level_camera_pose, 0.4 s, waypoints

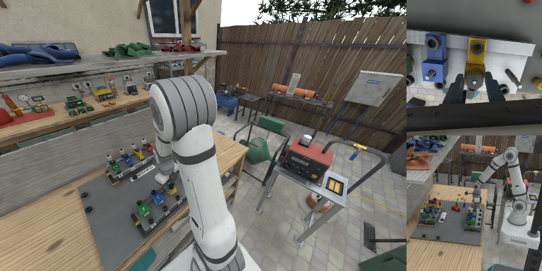R -166 613 415, -1 100 0, 54 0 84, 35. Base. Camera 728, 0 58 81, 100 0 0
R459653354499600500554500584035 B500500500

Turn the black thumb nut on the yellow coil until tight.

R459653354499600500543500590017
